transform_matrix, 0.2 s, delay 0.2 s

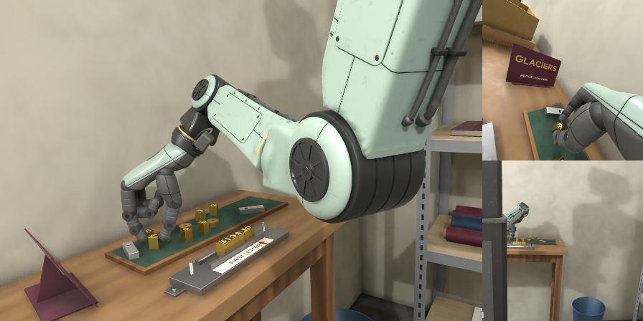R 552 -269 40, 3 2 -100, 94 34 3, 10, tips 19 36 148, 21 76 150, 8 52 90, -13 48 79. Base. Camera 153 254 285, 38 -91 -19, -93 -37 -6
matrix: -0.338 0.941 0.028 0.552 0.941 0.338 0.018 -0.269 0.007 0.033 -0.999 0.040; gripper: 0.010; thumb: 0.019 0.036 0.148; index: 0.021 0.076 0.150; middle: 0.008 0.052 0.090; ring: -0.013 0.048 0.079
base: 0.000 0.000 0.000

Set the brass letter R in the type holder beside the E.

matrix: -0.338 0.941 0.031 0.552 0.941 0.338 0.016 -0.269 0.005 0.035 -0.999 0.036; gripper: 0.001; thumb: 0.019 0.039 0.148; index: 0.021 0.069 0.150; ring: -0.013 0.048 0.080
